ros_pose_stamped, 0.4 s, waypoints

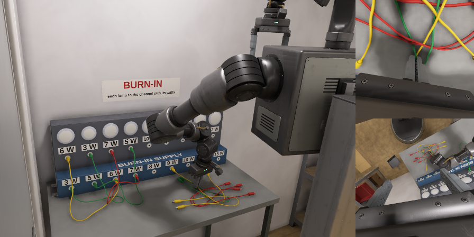R 314 49 634, 0 0 -100, 0 100 0, 110. L 448 231 23, 19 9 -98, -45 89 0, 3. Base. Camera -603 600 712, 92 -23 -32, -23 -97 5
right_pose: {position: {x: 0.3137, y: 0.0488, z: 0.6341}, orientation: {x: 0.000, y: -1.000, z: 0.000, w: 0.000}}
right_gripper: {position: 0.1100}
left_pose: {position: {x: 0.4480, y: 0.2306, z: 0.0225}, orientation: {x: -0.230, y: 0.967, z: 0.024, w: 0.102}}
left_gripper: {position: 0.0028}
base: {forward: 0.0000, left: 0.0000, turn_left: 0.000}

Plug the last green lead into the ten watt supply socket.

right_pose: {position: {x: 0.3180, y: 0.0525, z: 0.6327}, orientation: {x: 0.000, y: -1.000, z: 0.001, w: 0.002}}
left_pose: {position: {x: 0.4154, y: 0.2076, z: 0.0202}, orientation: {x: -0.230, y: 0.968, z: 0.025, w: 0.100}}
left_gripper: {position: 0.0004}
base: {forward: 0.0002, left: 0.0000, turn_left: 0.000}
